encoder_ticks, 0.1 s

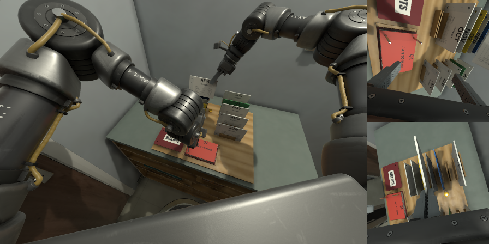R joints 111 35 -114 72 -60 37 79, 648 -263 251, 9 45 -89, 85 -50 -17, 3. L joints 111 -15 -109 118 -58 -31 -82, 414 -138 170, 46 -42 -78, 69 -40 61, 110. Torso joints 800. Base. Camera 125 -14 610, 62 -11 -78, -18 -98 0
3316,2448,749,2870,1364,2474,2946,3,3310,1883,807,3389,1387,1693,1115,110,800,0,0,2048

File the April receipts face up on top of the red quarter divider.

3299,2508,776,2970,1364,2498,3008,0,3326,1866,795,3429,1365,1597,1168,110,801,0,0,2048
